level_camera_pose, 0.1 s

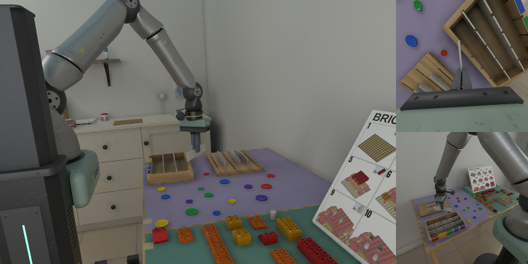R -23 282 1018, 0 100 0, -88 0 47, 2. Base. Camera 369, -1 21 98, 100 6 0
R494571505500600500412500547002 B500500500

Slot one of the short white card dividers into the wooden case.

R490571502500600500420500560000
